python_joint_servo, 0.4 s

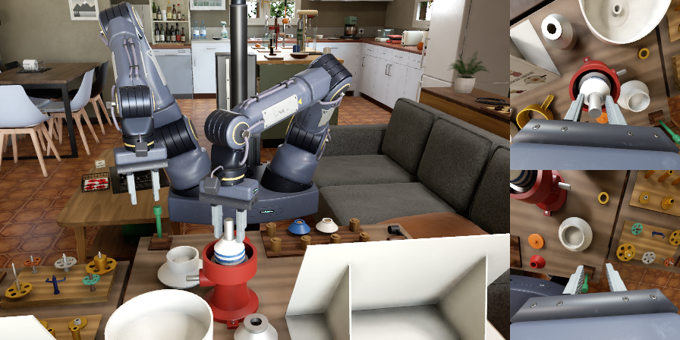R joints 0 6 0 115 -23 62 -4, 362 -261 203, 0 0 -100, 27 -96 0, 40. L joints -20 58 27 65 -39 79 23, 516 -74 179, 0 0 -100, -48 -88 0, 40. Torso joints 468. Base. Camera 1280 -121 614, -93 12 -36, 13 99 0
right.servo_j([-0.002, 0.096, 0.007, 2.008, -0.399, 1.079, -0.066])
right.gripper.move(0.040)
left.servo_j([-0.355, 1.006, 0.477, 1.126, -0.680, 1.376, 0.410])
left.gripper.move(0.040)
torso.move(0.468)
base.move(0.000, 0.000, 0.000)

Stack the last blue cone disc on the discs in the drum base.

right.servo_j([-0.002, 0.095, 0.007, 2.009, -0.399, 1.079, -0.066])
left.servo_j([-0.357, 0.999, 0.479, 1.121, -0.676, 1.387, 0.407])
left.gripper.move(0.042)
